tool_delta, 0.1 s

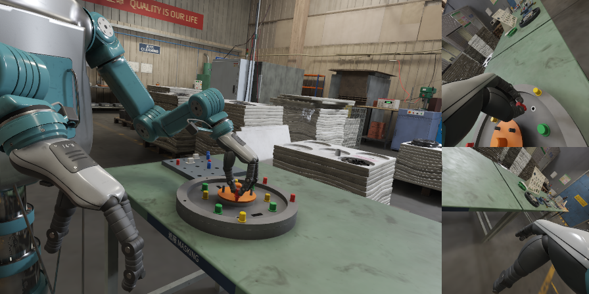R -131 205 289, 0 100 0, 94 0 -34, 96, tips 15 -12 123, 21 106 124, 4 106 125. L 63 243 654, -1 100 0, -96 -1 28, 3, tips 15 -38 124, 24 -57 126, 6 -55 125. Base. Camera 342, 2 21 98, 100 -9 0

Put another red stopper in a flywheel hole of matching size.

R500500500 L507494517500500501497t501486495i498509496m499506497 B500500500
